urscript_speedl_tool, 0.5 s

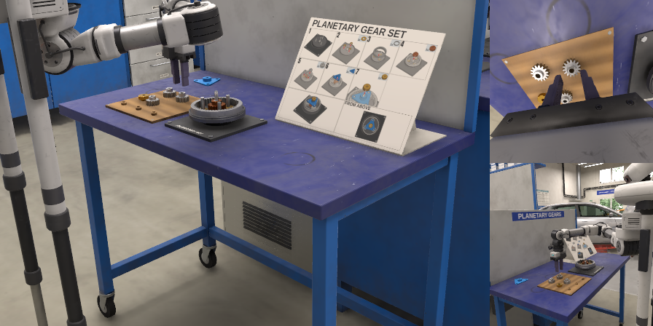R -213 477 1902, 1 100 0, 66 0 -75, 35. Base. Camera 549, -1 37 93, 100 4 0

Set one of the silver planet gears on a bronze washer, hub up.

speedl(in_tool([0.000, 0.002, 0.059, 0.00, 0.00, 0.00]), a=5)
rq_move(175)
set_base([0.000, 0.000, 0.000])
